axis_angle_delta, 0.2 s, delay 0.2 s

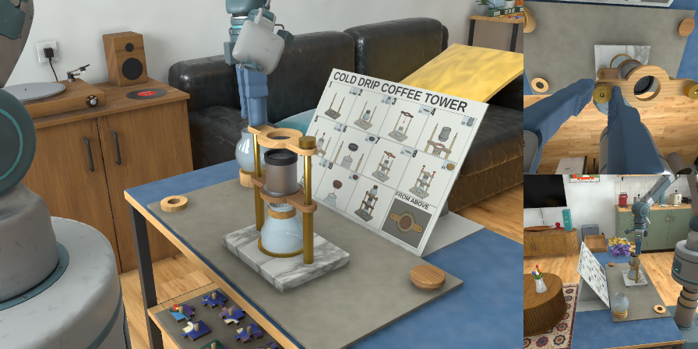R 491 161 261, -1 -9 -100, -22 -97 9, 26. Base. Camera 44 -644 542, 45 80 -39, 86 -50 -4

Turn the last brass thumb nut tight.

position: -0.9 0.8 0.0; rotation: 0.01 0.00 -1.00 56.9; gripper: 2.0
base: 0.0 0.0 0.0
